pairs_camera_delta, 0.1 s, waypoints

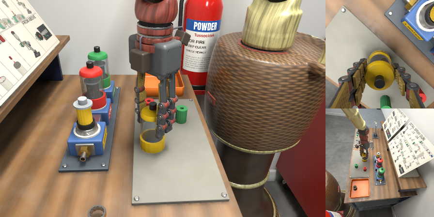R -22 25 531, -4 85 53, -76 -37 54, 52. Camera 1242, 3 -85 -53

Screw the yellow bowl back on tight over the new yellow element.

position x=+1 y=-25 z=-16 rotation rx=+0.0 ry=-8.1 rz=-5.3 grip=-11
